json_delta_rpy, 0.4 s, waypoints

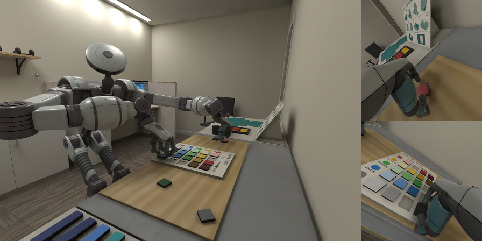R 719 -95 33, -1 1 -100, 99 12 -1, 19, tips 24 30 134, 26 84 136, 9 55 79. L 856 386 28, 0 0 -100, -19 -98 0, 26, tips 24 -26 133, 25 -91 135, 9 -54 93. Base. Camera 1230 -721 368, -54 82 -19, 83 55 3

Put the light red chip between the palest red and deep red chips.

{"right": {"position": {"x": 0.3, "y": -0.1, "z": -9.9}, "rotation": {"roll": 0.0, "pitch": 0.0, "yaw": 0.1}, "grip": 0.03, "thumb": {"thumb_x": 0.1, "thumb_y": 6.0, "thumb_z": -2.2}, "index": {"index_x": 0.8, "index_y": -6.1, "index_z": -2.4}, "middle": {"middle_x": 0.0, "middle_y": 0.0, "middle_z": -0.1}}, "left": {"position": {"x": 0.2, "y": -0.9, "z": -13.6}, "thumb": {"thumb_x": -0.1, "thumb_y": 0.1, "thumb_z": 0.1}, "index": {"index_x": -0.2, "index_y": -0.3, "index_z": 0.4}, "middle": {"middle_x": 0.0, "middle_y": 0.0, "middle_z": 0.1}}, "base": {"forward": 0.2, "left": 0.1, "turn_left": 0.0}}
